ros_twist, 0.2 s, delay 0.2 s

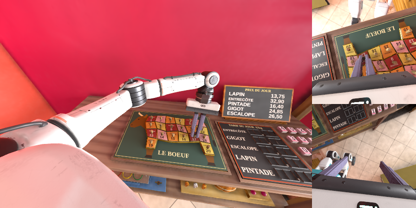R 335 -382 269, 0 0 -100, 0 -100 0, 128. L 499 82 44, -33 -12 -94, -36 93 1, 11. Base. Head 36 38. Camera 140 51 468, 64 46 -62, 59 -81 0

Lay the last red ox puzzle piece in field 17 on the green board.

right_twist: {linear: {x: 0.000, y: 0.000, z: 0.000}, angular: {x: 0.00, y: 0.00, z: 0.00}}
right_gripper: {position: 0.128}
left_twist: {linear: {x: 0.000, y: 0.001, z: -0.003}, angular: {x: 0.00, y: 0.00, z: 0.00}}
left_gripper: {position: 0.028}
cmd_vel: {linear: {x: 0.000, y: 0.000}, angular: {z: 0.00}}
head: {pan: 0.00, tilt: 0.00}
